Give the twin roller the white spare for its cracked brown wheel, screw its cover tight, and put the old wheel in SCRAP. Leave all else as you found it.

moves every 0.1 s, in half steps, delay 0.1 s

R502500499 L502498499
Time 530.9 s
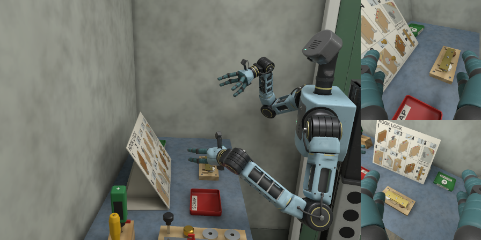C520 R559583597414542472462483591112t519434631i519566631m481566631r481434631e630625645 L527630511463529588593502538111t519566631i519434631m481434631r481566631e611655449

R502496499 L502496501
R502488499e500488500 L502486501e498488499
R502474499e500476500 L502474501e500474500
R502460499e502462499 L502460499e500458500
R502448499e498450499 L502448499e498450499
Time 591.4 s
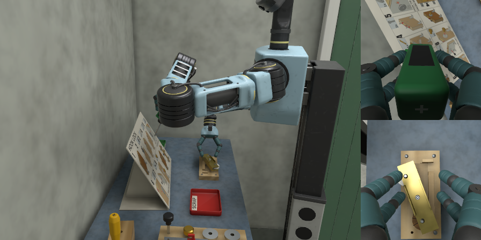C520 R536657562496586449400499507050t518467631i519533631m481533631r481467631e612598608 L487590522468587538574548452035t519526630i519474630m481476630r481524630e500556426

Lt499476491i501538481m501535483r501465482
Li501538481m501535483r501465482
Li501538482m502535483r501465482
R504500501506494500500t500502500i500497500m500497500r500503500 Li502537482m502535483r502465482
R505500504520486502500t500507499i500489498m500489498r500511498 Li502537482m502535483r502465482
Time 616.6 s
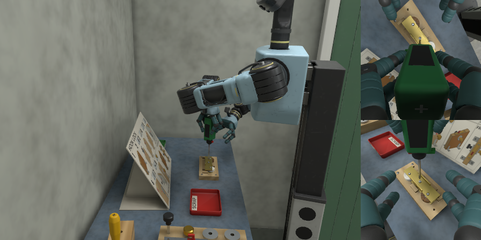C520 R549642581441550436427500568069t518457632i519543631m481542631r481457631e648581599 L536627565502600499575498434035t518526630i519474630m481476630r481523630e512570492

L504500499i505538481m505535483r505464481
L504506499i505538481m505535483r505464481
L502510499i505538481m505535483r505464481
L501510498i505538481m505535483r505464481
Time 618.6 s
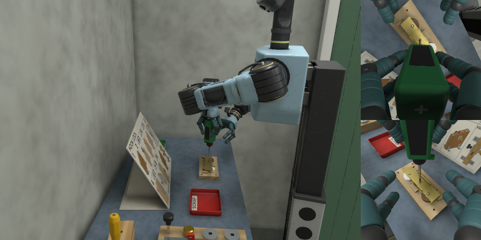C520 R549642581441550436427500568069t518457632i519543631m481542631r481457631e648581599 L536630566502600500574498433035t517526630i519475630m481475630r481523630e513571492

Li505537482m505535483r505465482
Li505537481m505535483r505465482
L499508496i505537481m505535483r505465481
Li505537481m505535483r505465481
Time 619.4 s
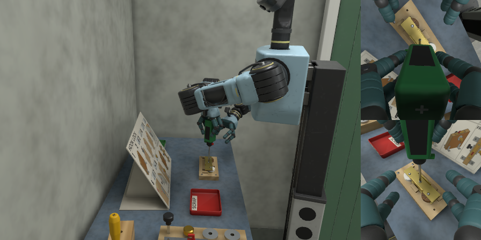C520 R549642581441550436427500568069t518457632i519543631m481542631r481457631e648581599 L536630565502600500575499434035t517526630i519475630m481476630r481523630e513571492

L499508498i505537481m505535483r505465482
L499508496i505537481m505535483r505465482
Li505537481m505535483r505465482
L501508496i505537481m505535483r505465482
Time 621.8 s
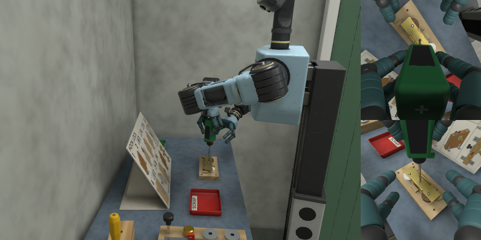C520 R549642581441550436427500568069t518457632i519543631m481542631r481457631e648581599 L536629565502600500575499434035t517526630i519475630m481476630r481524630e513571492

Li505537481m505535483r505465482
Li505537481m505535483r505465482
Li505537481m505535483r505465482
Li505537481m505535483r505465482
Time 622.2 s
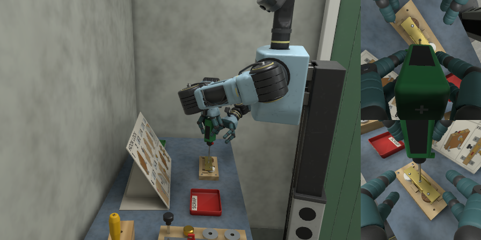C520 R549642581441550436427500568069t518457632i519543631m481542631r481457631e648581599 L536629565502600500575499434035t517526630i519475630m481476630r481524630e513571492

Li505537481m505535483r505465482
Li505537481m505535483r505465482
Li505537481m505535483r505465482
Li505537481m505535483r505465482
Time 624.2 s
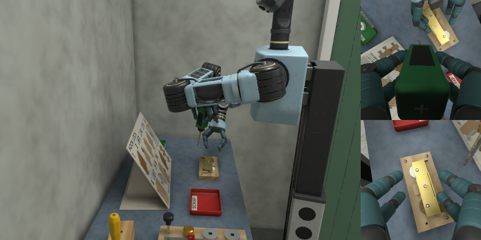C520 R540650568477575438405496530049t518467631i519533631m481532631r481467631e624584616 L525609556489597523574523437035t517526630i519475630m481476630r481524630e500563474

R479530465524468490500 L420442423523498523500i504538481m505535484r505465482
R483524472519476493500 L416444422519498522500i504538481m505535484r505465482
R490514483511486497500 L416448422517498521500i504538481m505535484r504465482
R496508491506494500500 L414452421513498518500i504538481m505535483r504465482
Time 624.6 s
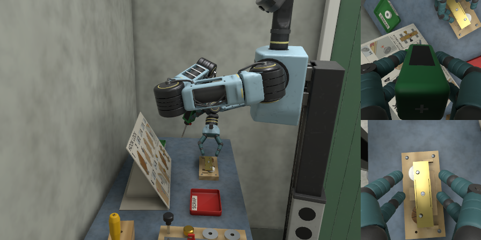C520 R537656562494584446401500511049t518467631i519533631m481533631r481467631e612594613 L511598544476590537570543443035t517526630i519475630m481476630r481524630e495560454

L412460421507498512500i504538481m505535483r504465482
L410468420i504538481m505535483r504465482
L422478430496498499500i504538481m505535484r504465482
L439486445495500496500i504538481m505535484r504465482
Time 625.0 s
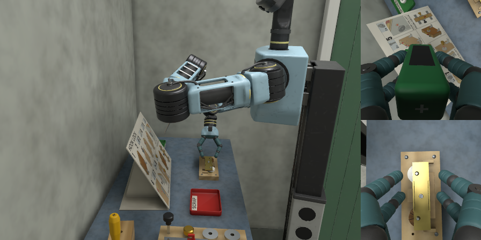C520 R536657562495586449400500508049t518467631i519533631m481533631r481467631e610595612 L495591531469585542566552446035t517526630i519475630m481476630r481524630e497556433

L464492467i504538481m505535483r504465482
L484496485i504538481m505535483r504465482
Li504538480m505535483r504465482
Li504538481m505535484r504465482
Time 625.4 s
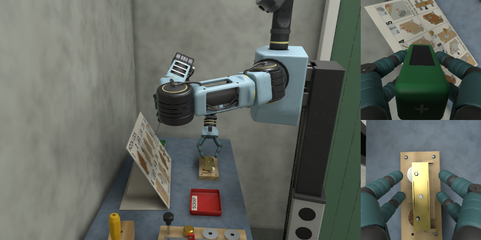C520 R536657561495586449400500508049t518467631i519533631m481533631r481467631e610595612 L486590523470586541567549445035t517526630i519475630m481476630r481524630e500555426

Li504538481m505535484r504465482
Li504538481m505535484r504465482
Li504538480m505535483r504465482
Li504538480m505535483r504465482
R502498501 Li504538480m505535483r504465482
Li504538481m505535484r504465482
Li504538481m505535484r504465482
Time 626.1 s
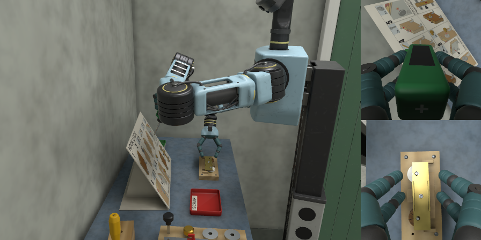C520 R536657562495586449400500508049t518467631i519533631m481533631r481467631e610595612 L486590524470586540567549445035t517526630i519475630m481476630r481524630e500555426

Li504538480m505535483r504465482
Li504538480m505535483r504465482
Li504538480m505535483r504465482
R502504501501498498500t500501500i500498500m500498500r500503500 Li504538481m505535484r504465482
R501516504501496498500t500509499i500486498m500486498r500514498 Li504538481m505535484r504465482
R501528504t500502500i500497500m500497500r500503500 Li504538480m505535483r504465482
R501534504500496500500t500511498i500484496m500484496r500516496 Li504538480m504535483r504465482
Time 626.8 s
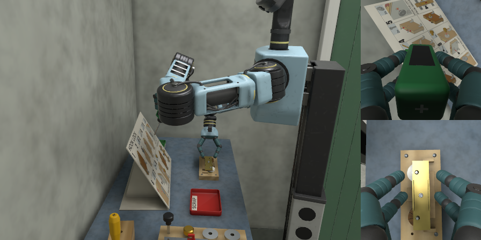C520 R536659562497586449400500507038t518472631i519526631m481526630r481474631e610595612 L486590524470586540567549445035t517526630i519475630m481476630r481524630e500555426

R502534501t500499501i500503501m500503501r500497501 Li504538480m504535483r504465482
R502532501 Li504538481m504535484r504465482
R502526499 Li504538481m504535484r504465482
Rr500496500 Li504538480m504535483r504465482
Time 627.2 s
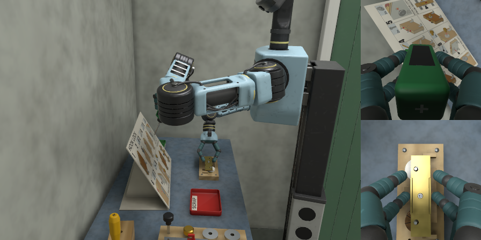C520 R536665563497586448400500506037t518472631i519526631m481526631r481474631e609597610 L486590524470586540567549445035t517526630i519475630m481476630r481524630e500555426

Li504538480m504535483r504465482
Li504538480m504535483r504465482
Li504538481m504535484r504465482
Li504538481m504535484r504465482
Rt500506500i500494500m500495500r500505500 Li504538480m504535483r504465482
R502500499 Li504538480m504535483r504465482
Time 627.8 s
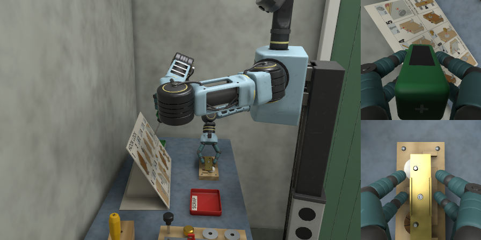C520 R536666563497586448400500506040t518472631i519528631m481528631r481471631e609598609 L486590524470586540567549445035t517526630i519475630m481476630r481524630e500555426

Rt500506500i500494500m500495500r500505500 Li504538480m504535483r504465482
Rt500505500i500495500m500495500r500505500 Li504538481m504535484r504465482
R502500501t500502500i500498500m500499500r500501500 Li504538481m504535484r504465482
Rt500504498i500494498m500494498r500506498 Li504538480m504535483r504465482
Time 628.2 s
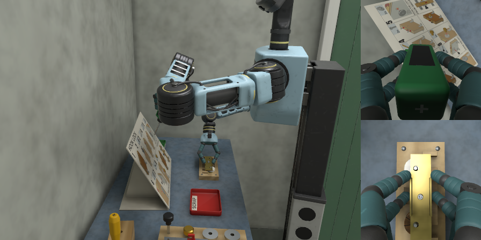C520 R536666563497586449400500506025t518480632i519521631m481524631r481476631e609598609 L486590524470586540567549445035t517526630i519475630m481476630r481524630e500555426

Rt500506498i500490497m500489497r500511497 Li504538480m504535483r504465482
Rt500507497i500489496m500486496r500513496 Li504538480m504535483r504465482
Ri500492497 Lt500476492i504538481m504535484r504465482
R502500499t500496502i500506502m500497500r500504500 Li504538481m504535484r504465482
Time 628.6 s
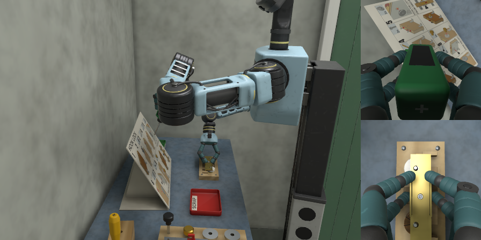C520 R536666563497586449400500506009t518486629i519511628m481522631r481477631e609598609 L486590524470586540567549445035t518526630i519475630m481476630r481524630e500555426

Ri500509503m500496500r500505500 Li504538480m504535483r504465482
Rt500495502r500506500 Li504538480m504534483r504465482
R501498498m500494500r500507500 Li504538481m504534484r504465482
R501492498r500507499 Li504537481m504534484r504465482
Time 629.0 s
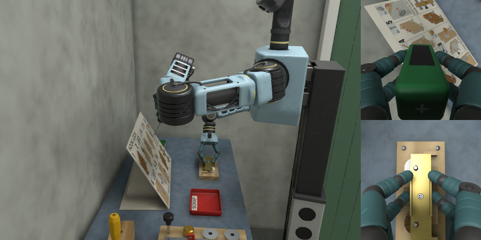C520 R536666563497586449400500506021t518481631i519518631m481523632r481477632e609598609 L486590524470586540567549445035t518526630i519475630m481476630r481524630e500555426

R501486498m500493499r500508499 Li504538481m504534484r504465482
Rm500492498r500509498 Li504538480m504534483r504465482
R502492499m500491498r500510498 Li504538480m504534483r504465482
Li504538481m504534484r504465482
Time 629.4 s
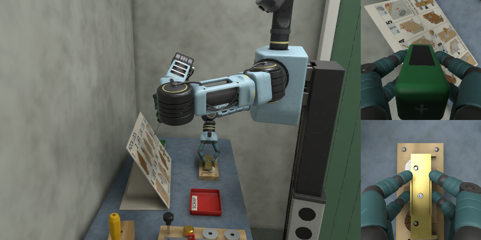C520 R536664563497586449400500506022t518481631i519519631m481523632r481477632e609597610 L486590524470586540567549445035t518526630i519475630m481476630r481524630e500555426

Rm500490497r500511497 Li504537481m504534484r504465482
Rm500489497 Li504538481m504534484r504465482
Rr500512496 Li504538480m504534483r504465482
R502498499m500488496 Li504538480m505534483r504465482
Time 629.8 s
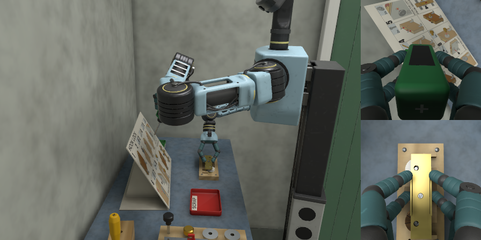C520 R536664563497586448400500506022t518481631i519519631m481523632r481477632e609597610 L486590524470586540567549445035t518526630i519475630m481476630r481524630e500555426

R502492499m500487496r500513496 Li504538481m505534484r504465482
R502484499 Li504537481m505534484r504465482
R502468499m500486495r500514495 Li504538481m505534484r504465482
R502456513m500485495 Li504538480m505534483r504465482
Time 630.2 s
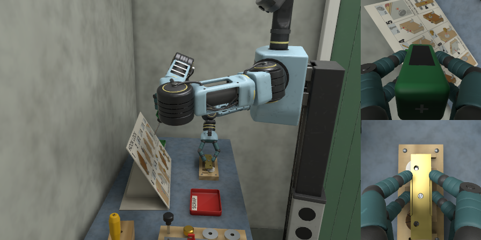C520 R536663563497586448400500506022t518481631i519519631m481523632r481478632e609597610 L486590524470586540567549445035t518526630i519475630m481476630r481524630e500555426

R501450546496500501500r500515495 Li504538480m505534483r504465482
R502454582490500499500m500484495 Li504538481m505534484r504465482
R503468607485500500500m500484494r500516494 Li504537481m505534484r504465482
R503482620485500500500m500483494r500517494 Li504538481m505534484r504465482
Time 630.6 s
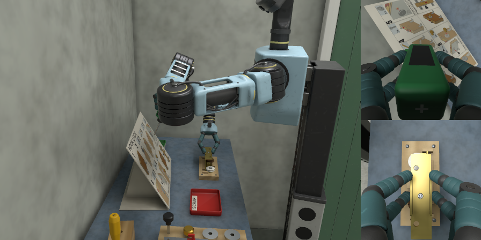C520 R536655572497584446400501506022t518481631i519519631m481523632r481478632e611592615 L486590523470586540567549445035t518526630i519475630m481476630r481524630e500555426

R504494626485500500500 Li504538480m505534483r504465482
R505506622487500501500m500482494r500518494 Li504538480m505534483r504465482
R503526613487500501500m500481493 Li504538481m505534484r504465482
R503546592489500501500r500519493 Li504537481m505534484r505465482
